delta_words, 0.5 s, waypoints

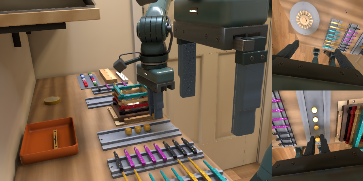R 35 273 630, 0 100 0, -42 0 91, 17. L 82 120 298, 0 100 0, -28 0 96, 110. Base. Camera 322, -2 32 95, 100 6 0

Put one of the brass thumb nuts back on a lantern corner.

R up 50 ccw 60 close 7 L right 0 B500500500
